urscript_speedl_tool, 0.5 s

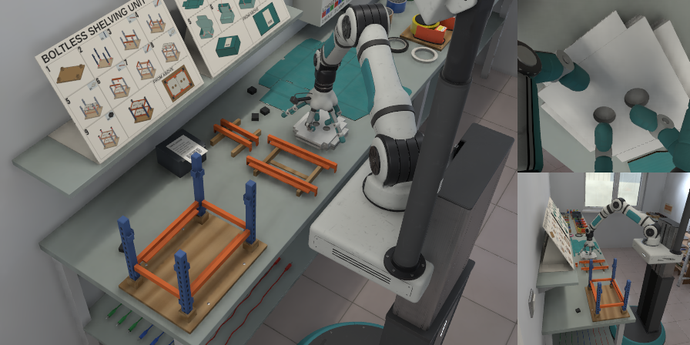R 211 1365 1628, -5 100 -8, 57 9 82, 50, tips 0 -33 134, 113 -37 129, 20 27 134, -19 26 134, -113 -37 129. Base. Camera 1417, 1 70 72, 100 -1 0

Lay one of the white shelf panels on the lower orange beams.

speedl(in_tool([0.003, 0.003, 0.026, -0.01, 0.01, 0.00]), a=5)
rq_move(175)
set_thumb([0.000, 0.000, 0.000])
set_index([0.000, 0.000, 0.000])
set_middle([0.000, 0.000, 0.000])
set_ring([0.000, 0.000, 0.000])
set_little([0.000, 0.000, 0.000])
set_base([0.000, 0.000, 0.000])
